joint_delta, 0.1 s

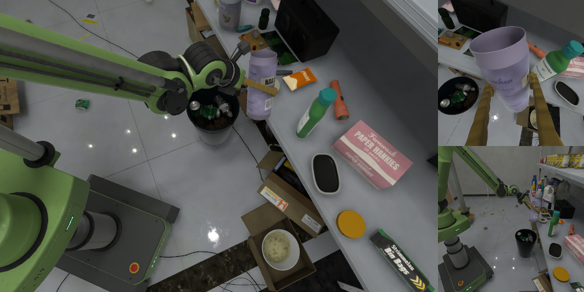R joints -52 28 140 -6 46 156, 553 625 164, 47 51 -72, 88 -32 35, 80. Torso joints 191. Camera 586 178 739, -13 35 -93, 94 35 0

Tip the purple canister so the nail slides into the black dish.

R524496502439531496491
